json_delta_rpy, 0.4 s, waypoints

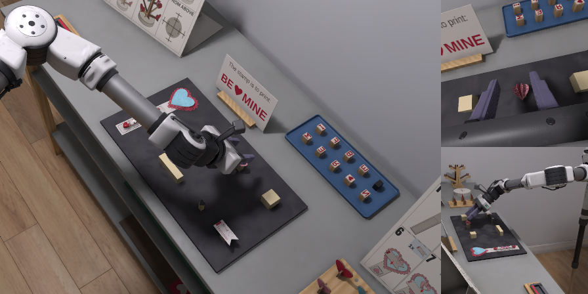R 865 -177 84, 75 -6 -66, -7 -100 1, 46. Base. Camera 330 -573 1040, 43 37 -82, 74 -66 9

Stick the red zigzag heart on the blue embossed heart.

{"arm": {"position": {"x": -0.4, "y": -2.5, "z": 0.2}}, "base": {"forward": -0.2, "left": 0.0, "turn_left": 0.0}}
